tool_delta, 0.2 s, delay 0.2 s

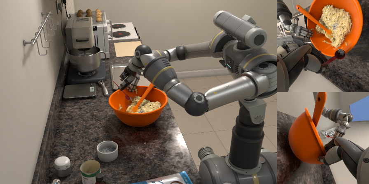R -55 751 1454, -36 71 -61, 21 -57 -79, 0, tips 13 30 104, 17 41 105, 4 43 105, -11 47 102, -24 39 91. L -95 628 1244, -70 65 -30, -12 -52 -85, 7, tips 13 -29 105, 20 -48 106, 6 -49 105, -8 -36 47, -18 -35 43. Camera 1769, -1 46 89, 100 3 0

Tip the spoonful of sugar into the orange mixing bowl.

R500500500500500500500t502510497i500496498m500495497r500497499l501499500 L499444455485476511493t502487496i499507498m499505498r500500500l500500500
